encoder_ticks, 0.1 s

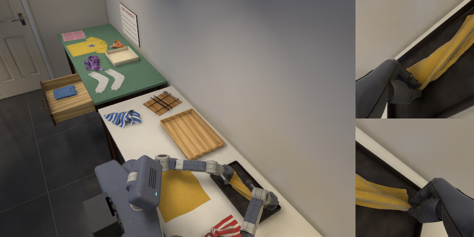R joints 18 73 -67 56 43 -67 34, 702 -129 856, 0 0 -100, 100 1 0, 0, tips 14 40 125, 22 51 126, 4 50 126, -13 47 122, -27 49 109. L joints 28 61 -70 80 27 -71 46, 636 120 827, 10 0 -100, -100 -1 -10, 0, tips 14 -39 125, 22 -50 126, 3 -49 126, -13 -47 122, -28 -49 109. Torso joints 485. Base. Camera -98 -537 2159, 37 65 -66, 87 -49 0
2258,2881,1289,2687,2538,1284,2436,0,14,40,125,22,51,126,4,50,126,-13,47,122,-27,49,109,2363,2738,1248,2958,2355,1240,2575,0,14,-39,125,22,-50,126,3,-49,126,-13,-47,122,-28,-49,109,485,0,0,2048

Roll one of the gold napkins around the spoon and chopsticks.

2259,2881,1289,2687,2538,1284,2435,0,20,76,106,19,29,115,5,40,120,-13,48,122,-27,49,109,2363,2737,1249,2957,2355,1241,2574,0,16,-61,117,19,-38,121,4,-43,123,-13,-47,122,-28,-48,109,485,0,0,2048
